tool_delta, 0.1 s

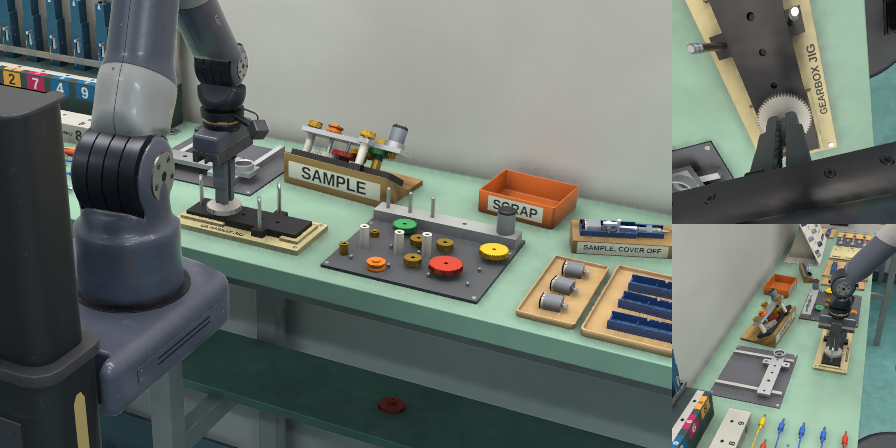R -172 736 1687, 0 100 1, -44 1 -90, 7. Base. Camera 782, 1 42 91, 100 -1 0

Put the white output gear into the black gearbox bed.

R500499503500500500494 B500500500
